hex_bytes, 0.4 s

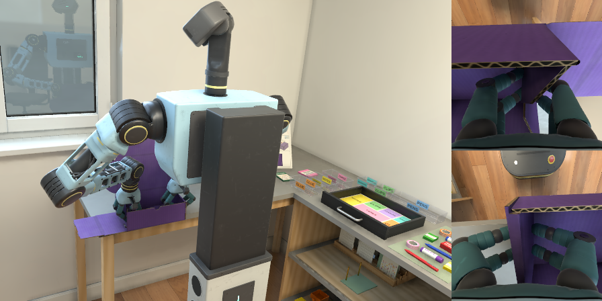R -128 742 1397, 2 100 -3, -88 0 -47, 15, tips 19 -18 107, 19 13 112, -19 14 111, -19 -16 108. L -310 741 1318, -12 97 22, -89 -1 -47, 0, tips 19 3 129, 19 -11 129, -19 -7 129, -19 9 130. Base. Camera 1542, 3 32 95, 100 -9 0

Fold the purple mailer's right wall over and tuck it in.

7C97BF82A7F885A7F5FFF8008537E08007EB7D48007DD7D38008367ED800800800800800800FFF800800800800800800800800800800800800800800800
